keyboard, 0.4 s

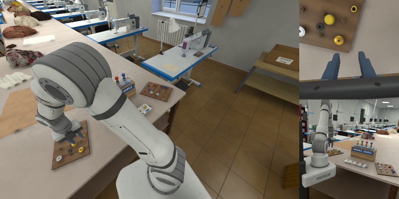R -396 593 261, 1 100 1, 71 -1 71, 36. Base. Camera 730, 0 73 69, 100 0 0

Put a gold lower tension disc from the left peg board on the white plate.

> a22 f17 s19
